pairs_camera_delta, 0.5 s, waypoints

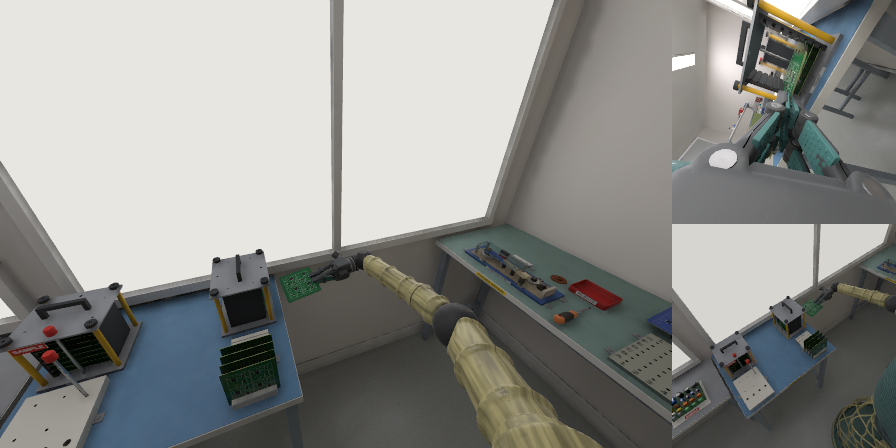R -86 218 1005, -90 27 -34, 4 83 56, 1. Base. Camera 1619, 0 -88 -48

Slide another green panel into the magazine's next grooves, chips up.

position x=-57 y=+6 z=+8 rotation rx=-5.7 ry=+2.7 rz=+4.4 grip=-1 | base forward=+0 left=+0 turn_left=+0.0
